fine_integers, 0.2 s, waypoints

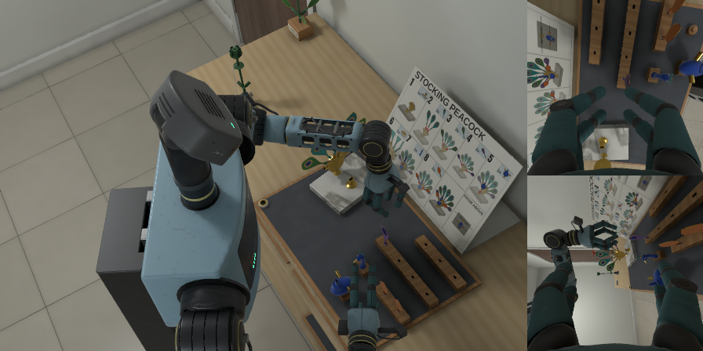R 327 61 216, 11 97 -20, 4 -21 -98, 112, tips 19 -66 131, 19 66 131, -19 66 131, -19 -66 131. L 394 320 168, 10 -14 -99, -79 -61 0, 24, tips 18 20 131, 19 -20 131, -19 -20 131, -19 20 131. Base. Camera 310 -729 1669, -12 61 -78, 99 2 -14
32674,6087,21572,-17769,431,-1273,11170,1858,-6587,13115,1857,6573,13120,-1857,6573,13120,-1857,-6573,13120,39389,32046,16834,27375,-13505,2341,2393,1840,2011,13112,1857,-2002,13129,-1857,-2019,13089,-1857,2008,13142,0,0,0

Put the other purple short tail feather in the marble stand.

32684,6087,21565,-17772,431,-1267,11170,1858,-6583,13117,1857,6567,13122,-1857,6567,13122,-1857,-6567,13122,39636,28167,12967,26489,-14990,2251,2384,1840,2006,13115,1857,-1994,13134,-1857,-2046,13159,-1857,1937,13153,5,-3,1
